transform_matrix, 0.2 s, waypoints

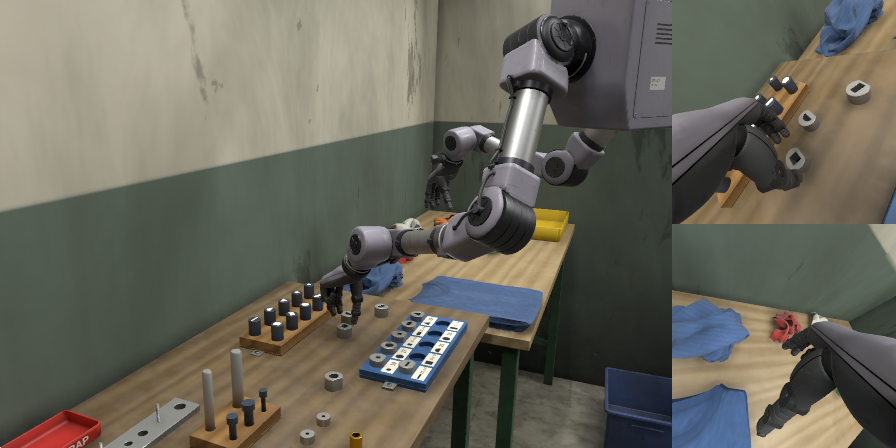R 623 -92 207, -13 -1 -99, 97 -19 -12, 96, tips 15 -12 123, 26 105 124, 5 106 125, -16 106 122, -40 102 103. L 357 440 56, 0 0 -100, -100 -5 0, 50, tips 16 -14 124, 23 -80 126, 5 -79 126, -11 -40 66, -27 -37 60. Base. Camera -702 1149 585, 82 -53 -24, -54 -84 0
right matrix: 0.188 0.974 -0.127 0.623 0.982 -0.191 -0.010 -0.092 -0.034 -0.122 -0.992 0.207; gripper: 0.096; thumb: 0.015 -0.012 0.123; index: 0.026 0.105 0.124; middle: 0.005 0.106 0.125; ring: -0.016 0.106 0.122; little: -0.040 0.102 0.103
left matrix: 0.046 -0.999 0.003 0.357 -0.999 -0.046 0.002 0.440 -0.001 -0.003 -1.000 0.056; gripper: 0.050; thumb: 0.016 -0.014 0.124; index: 0.023 -0.080 0.126; middle: 0.005 -0.079 0.126; ring: -0.011 -0.040 0.066; little: -0.027 -0.037 0.060
base: 0.000 0.000 0.000

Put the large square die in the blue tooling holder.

right matrix: 0.181 0.976 -0.123 0.623 0.983 -0.183 -0.009 -0.092 -0.031 -0.119 -0.992 0.207
left matrix: 0.046 -0.999 0.003 0.357 -0.999 -0.046 0.002 0.440 -0.002 -0.003 -1.000 0.026; gripper: 0.037; thumb: 0.015 -0.020 0.124; index: 0.022 -0.072 0.126; middle: 0.005 -0.071 0.126
